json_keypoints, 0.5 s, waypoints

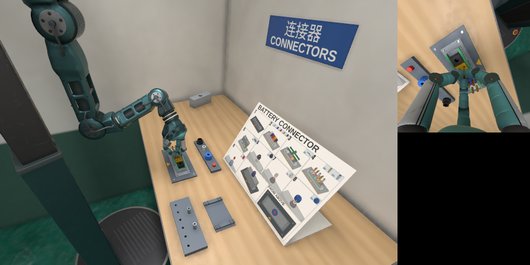R 292 -192 887, 0 2 -100, -11 99 2, 3, tips 0 -8 152, 9 5 152, -9 5 152. Base. Camera -83 -735 1432, 56 60 -56, 72 -69 -2
{"arm": {"points": [292.0, -194.9, 1007.3, 293.7, -203.8, 887.1, 291.1, -180.9, 887.6], "thumb": [0.0, -8.4, 152.0], "index": [8.8, 5.1, 152.0], "middle": [-9.4, 5.4, 151.8]}, "base": [0.0, 0.0, 0.000]}

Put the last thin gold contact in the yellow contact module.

{"arm": {"points": [291.0, -195.0, 990.8, 292.5, -202.5, 870.6, 290.2, -182.6, 871.0], "thumb": [0.0, -0.3, 147.6], "index": [-1.8, -0.7, 146.0], "middle": [0.8, -1.1, 145.3]}, "base": [-0.1, 0.0, 0.000]}
